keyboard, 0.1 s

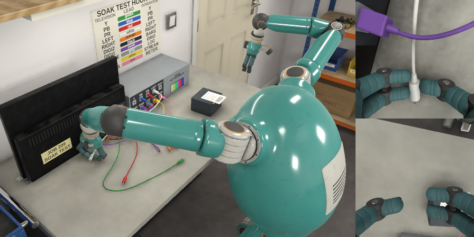R 335 733 1448, -9 99 5, -43 1 -90, 26, tips 0 -22 130, 12 21 131, -12 21 130. L -341 929 1053, -14 97 21, 91 21 -36, 9, tips 0 14 130, 12 -12 131, -12 -12 131. Base. Camera 1785, 0 57 82, 100 -1 0

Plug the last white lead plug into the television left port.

L> x1 thumb 0 1 0 index 0 -3 0
